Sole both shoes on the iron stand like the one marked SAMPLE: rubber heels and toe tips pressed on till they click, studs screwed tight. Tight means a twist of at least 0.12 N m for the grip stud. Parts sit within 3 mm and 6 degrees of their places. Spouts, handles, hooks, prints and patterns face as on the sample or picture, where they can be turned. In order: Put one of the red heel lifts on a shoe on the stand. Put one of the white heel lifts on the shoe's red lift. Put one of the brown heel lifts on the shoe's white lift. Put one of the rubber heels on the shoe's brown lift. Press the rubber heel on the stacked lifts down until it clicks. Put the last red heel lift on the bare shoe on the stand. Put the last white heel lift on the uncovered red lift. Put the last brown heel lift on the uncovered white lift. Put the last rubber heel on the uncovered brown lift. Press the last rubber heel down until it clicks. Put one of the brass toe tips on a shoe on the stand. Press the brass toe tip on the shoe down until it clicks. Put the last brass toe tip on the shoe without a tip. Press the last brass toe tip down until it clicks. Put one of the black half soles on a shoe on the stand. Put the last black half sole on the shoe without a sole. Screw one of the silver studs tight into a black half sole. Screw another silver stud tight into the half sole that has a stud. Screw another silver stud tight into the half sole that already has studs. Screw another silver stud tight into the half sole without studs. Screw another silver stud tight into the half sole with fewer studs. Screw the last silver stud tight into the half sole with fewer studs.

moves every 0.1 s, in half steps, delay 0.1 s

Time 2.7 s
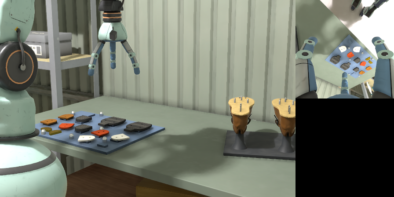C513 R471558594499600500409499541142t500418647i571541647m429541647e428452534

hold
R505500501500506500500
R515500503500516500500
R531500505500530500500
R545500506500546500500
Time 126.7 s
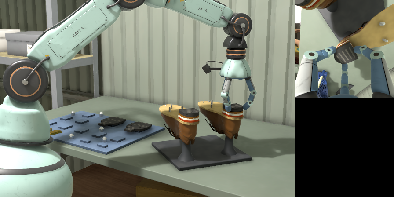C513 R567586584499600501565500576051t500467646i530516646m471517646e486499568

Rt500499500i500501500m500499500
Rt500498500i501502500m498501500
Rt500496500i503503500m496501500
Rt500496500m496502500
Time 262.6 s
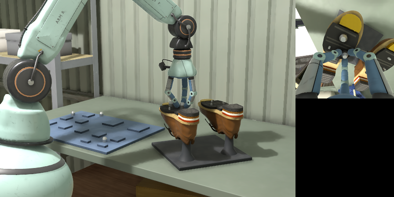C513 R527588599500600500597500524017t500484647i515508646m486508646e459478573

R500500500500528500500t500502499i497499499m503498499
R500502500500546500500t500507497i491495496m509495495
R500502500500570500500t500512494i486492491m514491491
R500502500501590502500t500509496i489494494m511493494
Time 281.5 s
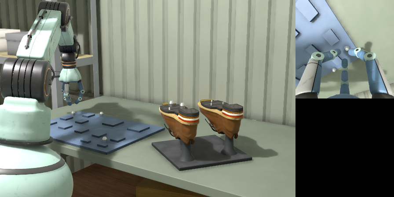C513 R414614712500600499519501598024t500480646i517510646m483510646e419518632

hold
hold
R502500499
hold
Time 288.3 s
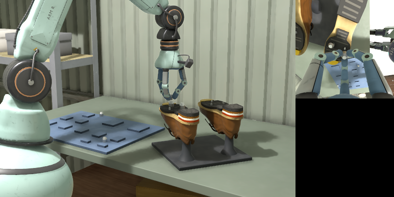C513 R516581596500600500401500484013t500485646i512507646m487507646e448472569

hold
hold
R500514500500498500500
R500526500501496502500
R500524500503496501500
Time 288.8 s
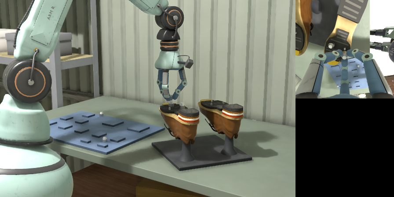C513 R516582596500600500401500483013t500485646i512507646m487507646e449472569

R501516497502496499500
R499512498
R500510500
R501508502
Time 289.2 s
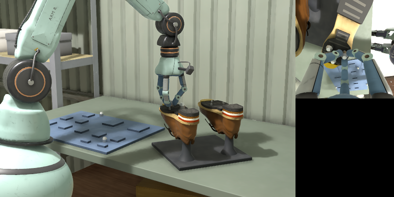C513 R516586595499600501402500481013t500485646i512507646m487507646e451473569

R500508500
R500506500
R500504500
Rt499507497m510492494
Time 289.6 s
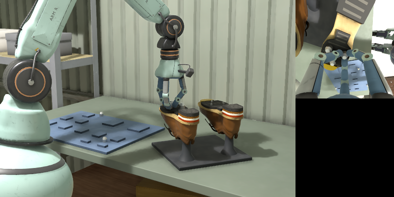C513 R516588595499600501402500481013t500485646i512507646m487507646e452474570

hold
hold
R500500500500530500500
R500500500500562500500
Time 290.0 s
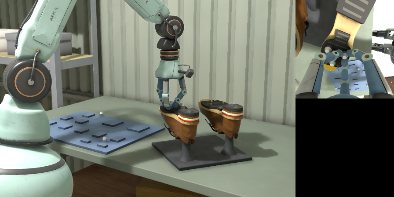C513 R516588595500600501402500481013t500485646i512507646m487507646e452474570

R502500499500586500500
R502500499500602500500
R502500499500606500500
R502500499500608500500
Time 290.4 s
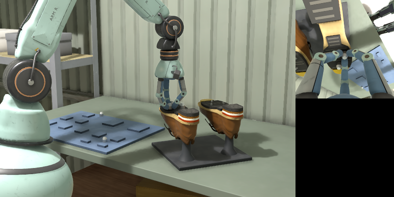C513 R516588595500600501409500541013t500485646i512507646m487507646e452474570

R502500499501610502500
R502500499501610502500
R502500499500610500500
R500500500500608500500
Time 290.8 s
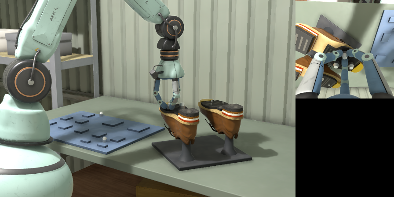C513 R516588596499600501468499595013t500486646i512507646m487508646e452474570

R502500499500608500500
R502500499500608500500
R499500498500608500500
R499500498500610500500
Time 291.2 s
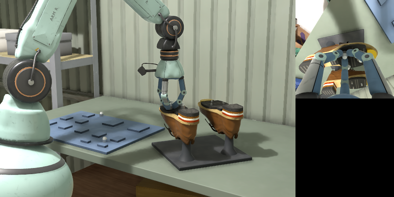C513 R516588596499600500548500588013t500485646i513506646m487508646e452474570

R499500498500610500500
R499500498500610500500i491497495
R500500500500608500500
R500500500500608500500
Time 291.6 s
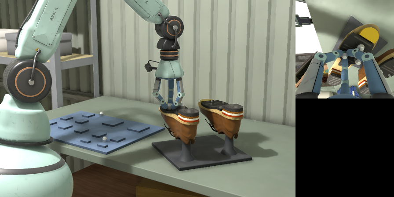C513 R516588596499600500597500523013t500485646i513506646m487508646e452474570

R500498500500610500500
R500498500502608499500
R500500500502610499500
R500498500500610500500
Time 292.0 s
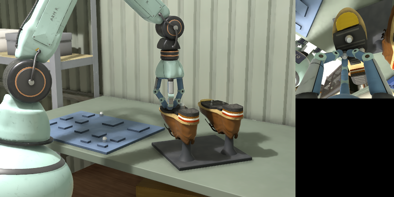C513 R516588596499600500583501445013t500485646i512507646m487508646e452474570

R500498500500610500500
R500500500500608500500
R500498500500608500500
R500498500500608500500
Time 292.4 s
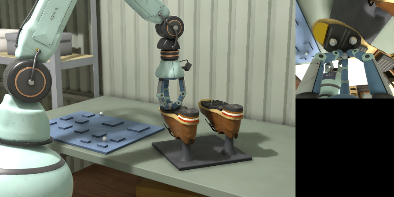C513 R516588596499600500515501401013t500485646i512507646m487508646e452474570

R500500500500608500500
R501500502500606500500
R501498502500594500500
R501498502500574500500
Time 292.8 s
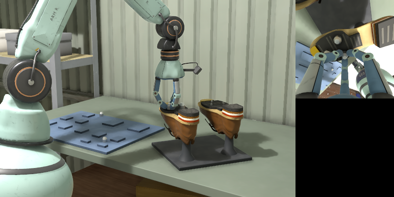C513 R516588596499600500438500422013t500486646i512507646m487508646e452474570

R501498502500542500500
hold
hold
R501498502500494500500t500505498i493497497m507493496
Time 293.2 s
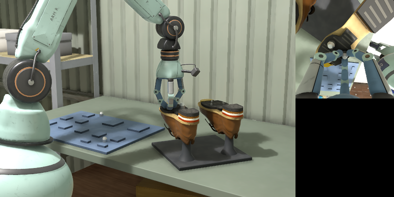C513 R516588596499600500414499448013t500486646i513507646m487508646e452474570

R501498502500488500500t500502499i498499499m503498498
R501498502500470500500t500499500i501500500m499501500
R501496502500450500500t500497500i503501500m497502500
R498496501500424500500t500497500m498501500
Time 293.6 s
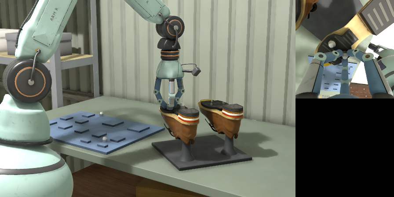C513 R516588596499600500421499439015t500485646i514508646m486509646e452474570

R498498501500400500500
R500500500500392500500
R500500500500390500500
R499498498500390500500t500499500i501501500m499500500
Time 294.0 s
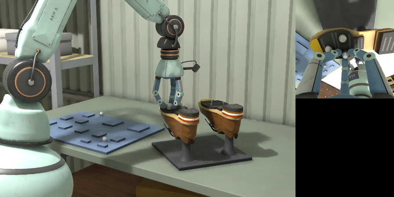C513 R516588596499600500477500403020t500482646i516509646m484510646e452474570

R499498498500392500500
R500498500500392500500t500499500
R500500500500392500500m499500500
R500500500500392500500t500499500
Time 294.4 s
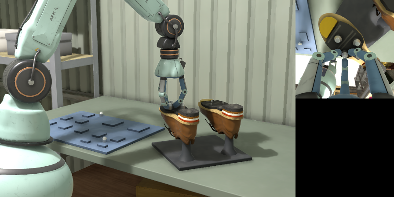C513 R516587596499600500558500418022t500481646i516509646m484510646e451474570

R500500500500392500500
R500500500500390500500
R500500500500390500500
R499500498500392500500
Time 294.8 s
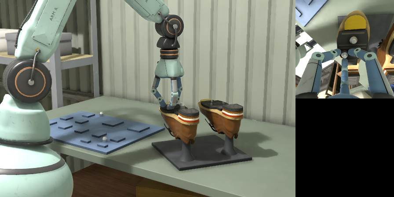C513 R516587596500600500599500487023t500480646i517509646m483510646e451473570

R499500498500392500500
R500500500500392500500
R500500500498392501500
R502500499498390501500
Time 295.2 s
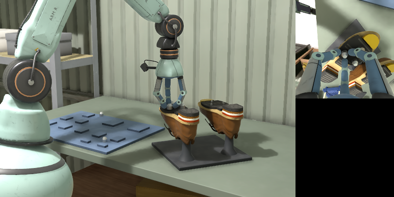C513 R516587596500600501577500564023t500480646i517509646m483510646e451473570

R502500499500390500500
R500500500500392500500
R500500500500390500500
R501502502500390500500
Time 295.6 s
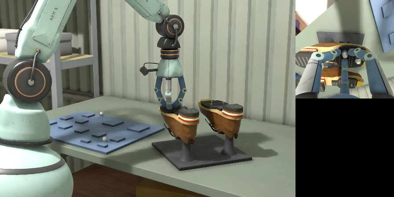C513 R516587596499600500504500600023t500480646i517509646m483510646e452474570

R501502502500392500500
R500500500500392500500
R500500500500392500500
R500502500500392500500
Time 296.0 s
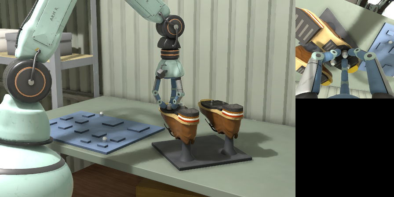C513 R516588596499600500429499570023t500480646i517510646m483510646e452474570

R500502500500394500500
R500502500500408500500
R500500500500426500500
R500500500502458499500
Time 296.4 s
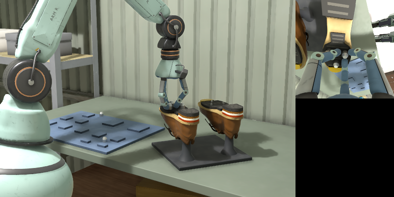C513 R516588596499600500400499500023t500480646i517510646m483510646e452474570

hold
R500500500500498500500t500500501i501500501
hold
Rt500504500i496498500m504498500
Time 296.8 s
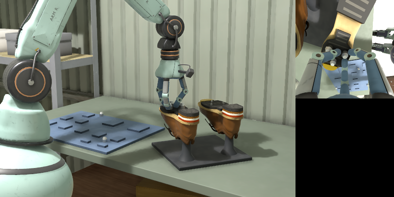C513 R516588596499600501402499481023t500480646i517510646m483510646e452474570

R500500500500506500500t500505500
R500500500500510500500t500505500i495498500
R500500500500510500500t500505500i496498500m504498500
R500500500500514500500t500503500i500501500m500501500
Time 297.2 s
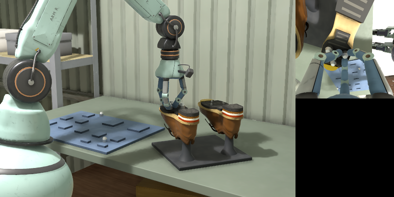C513 R516588596499600501401499485016t500484647i514508647m486508647e452474570

R500502500500530500500t500505498i493496497m506496497
R500502500500548500500t500509495i487493492m512493493
R500500500500576500500t500512493i482490489m516490490
R500500500500598500500
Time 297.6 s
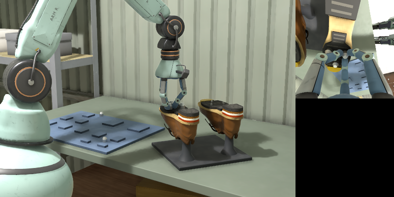C513 R516588596499600501400499507014t500486647i514507647m487508646e452474570

R500500500500608500500
R500500500500610500500i483492490
R500500500500608500500
R498500501500606500500
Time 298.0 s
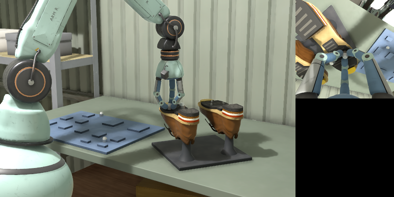C513 R516588596499600501435499576012t500487646i513507646m487507646e452474570

R498498501500608500500
R500498500500610500500
R500500500500608500500
R500500500500610500500m515493492
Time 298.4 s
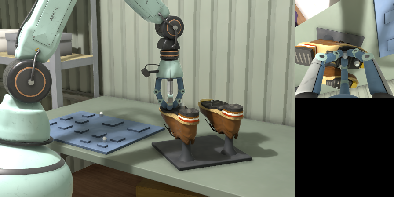C513 R516588595500600500511500599012t500487646i513507646m487506646e452474570

R501500502500608500500
R501498502500608500500
R501498502502606499500
R501500502502608499500
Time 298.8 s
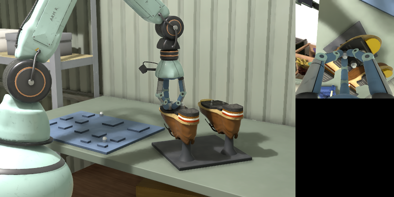C513 R516588596499600500581501559012t500487646i513507646m487506646e452474570

R501500502500610500500
R501500502500608500500
R501500502502606499500i484492491m516494492
R500498500502608499500
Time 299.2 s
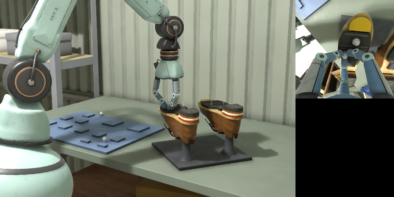C513 R516588596499600500598501481012t500487646i513507646m487506646e452474570

R500500500500608500500
R503500501500606500500
R503500501500606500500
R502500499500608500500
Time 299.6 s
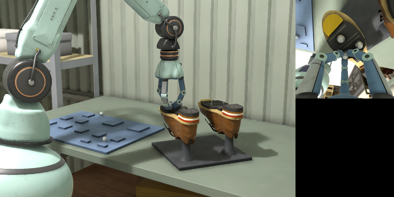C513 R516588596499600500553500415012t500487646i513507646m487507646e452474570

R502500499500610500500
R500500500500608500500
R500500500500608500500
R502500499500606500500
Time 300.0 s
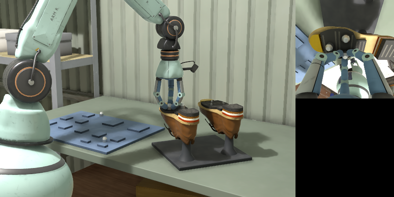C513 R516588596499600500474500404012t500487646i513507646m487507646e452474570

R500500500500594500500
R500500500499574498500
R500500500499542498500
R500500500500514500500
